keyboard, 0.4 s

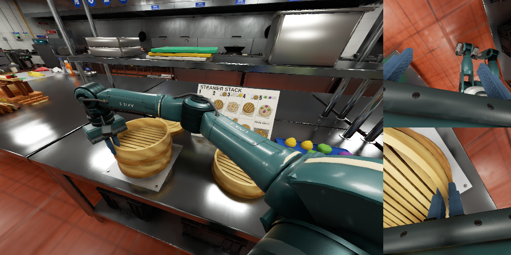R -280 341 356, 0 100 -1, -64 -1 -77, 7. L -523 74 -11, 0 100 0, 85 0 53, 110. Base. Head -32 34. Camera 1282, 0 56 83, 100 0 0

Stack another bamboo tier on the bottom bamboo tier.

R> a5 x7
